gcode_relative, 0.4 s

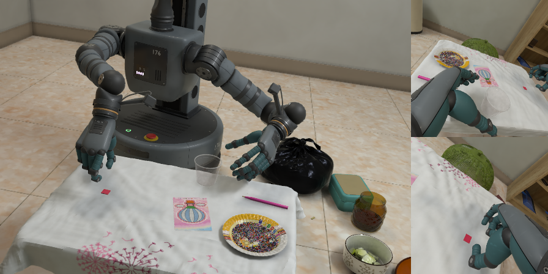R 573 163 48, -1 5 -100, 97 22 0, 27, tips 16 18 107, 16 77 108, 6 44 74, -10 40 66, -21 39 59. L 355 401 75, 43 -75 -50, -87 -50 0, 96, tips 15 12 123, 21 -106 124, 4 -106 125, -13 -107 122, -28 -104 102. Camera 1300 714 620, -83 -34 -45, -43 90 9

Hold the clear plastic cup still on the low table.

T1 G91 G1 X-0.5 Y-0.1 Z-1.6 A0.0 B0.0 C0.0 S20.4
T1 M100 (thumb) 1.0 5.2 -0.1
T1 M100 (index) 1.0 -5.1 -0.1
T2 G91 G1 X1.5 Y-3.6 Z-1.1 A0.0 B0.0 C0.0 S94.7
T2 M100 (thumb) 0.0 -4.0 1.0
T2 M100 (index) 0.0 5.0 1.0
T2 M100 (middle) 0.0 5.0 0.0
T2 M100 (ring) 0.0 5.0 0.0
T2 M100 (little) 0.0 3.0 2.0
